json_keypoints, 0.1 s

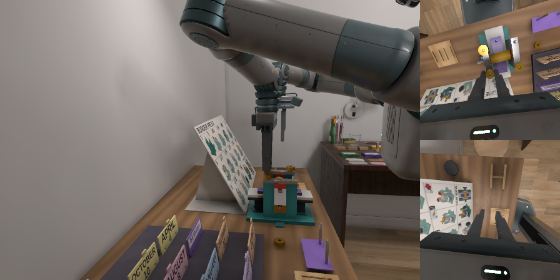R 453 -273 177, 0 1 -100, -100 -8 0, 32. L 438 -1 138, 0 0 -100, -8 100 0, 25. Camera 281 793 363, 39 -90 -17, -92 -39 -3
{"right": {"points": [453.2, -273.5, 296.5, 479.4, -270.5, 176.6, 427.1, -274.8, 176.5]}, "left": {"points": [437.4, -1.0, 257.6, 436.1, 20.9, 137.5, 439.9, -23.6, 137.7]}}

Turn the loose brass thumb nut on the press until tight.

{"right": {"points": [452.7, -273.3, 296.6, 478.9, -270.3, 176.6, 426.6, -274.7, 176.6]}, "left": {"points": [435.3, -1.4, 257.8, 440.7, 6.6, 137.8, 430.1, -10.3, 137.9]}}
